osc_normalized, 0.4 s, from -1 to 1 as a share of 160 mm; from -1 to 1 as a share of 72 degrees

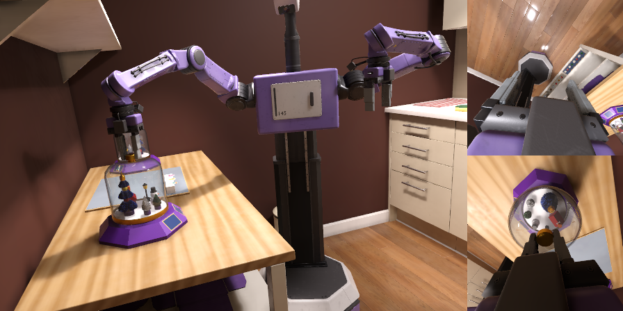R 557 -540 241, 0 0 -100, 3 -100 0, 33. L 361 250 303, 0 0 -100, 71 -71 0, 94. Base. Camera 1511 -90 459, -96 -13 -24, -11 99 -10

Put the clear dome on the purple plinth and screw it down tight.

[-0.001, 0.001, -0.002, -0.002, -0.001, -0.624, 1.00, 0.000, 0.000, 0.000, 0.000, 0.000, 0.000, -1.00, 0.000, 0.000, 0.000]
